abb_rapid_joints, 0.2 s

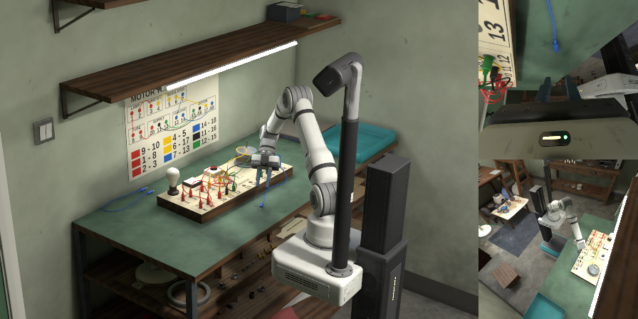R joints 35 46 90 20 84 19, 483 -200 98, -31 62 -72, -89 -45 0, 29. Torso joints 522. Base. Camera -1007 1899 1337, 56 -73 -40, -79 -61 1
MoveAbsJ [34.6,46.2,90.4,19.8,84.0,19.4], vmax, fine, tool0;
g_MoveTo 28.5;
Set_torso [521.9];
Set_base [0.0,0.0,0.0];

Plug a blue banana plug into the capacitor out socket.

MoveAbsJ [34.3,49.7,90.1,19.7,81.1,18.6], vmax, fine, tool0;
